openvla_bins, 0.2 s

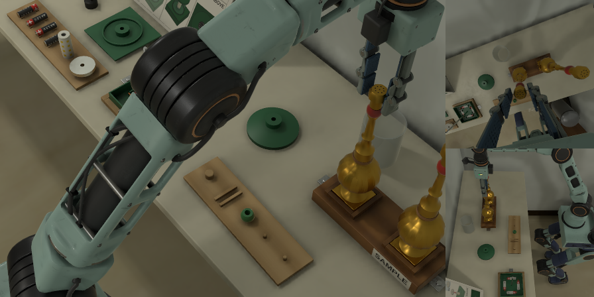R 233 -86 1055, 0 62 79, 57 65 -51, 41. Base. Camera 1087, 0 -61 -79

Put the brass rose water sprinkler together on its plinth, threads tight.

128 128 128 128 129 129 2 128 128 128
